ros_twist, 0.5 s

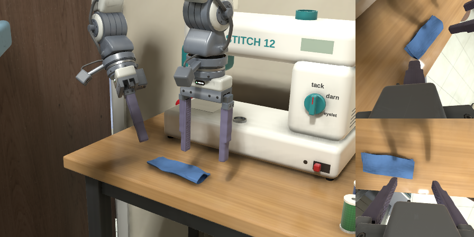R 702 97 831, 0 0 -100, 70 -71 0, 69. L 604 223 814, 23 -51 -83, 2 -85 53, 0. Camera 515 -621 1148, 18 93 -33, 98 -19 1

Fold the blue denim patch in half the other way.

right_twist: {linear: {x: -0.050, y: 0.052, z: -0.012}, angular: {x: 0.00, y: 0.00, z: -0.02}}
right_gripper: {position: 0.069}
left_twist: {linear: {x: -0.006, y: 0.019, z: -0.014}, angular: {x: -0.37, y: 0.04, z: 0.65}}
left_gripper: {position: 0.000}
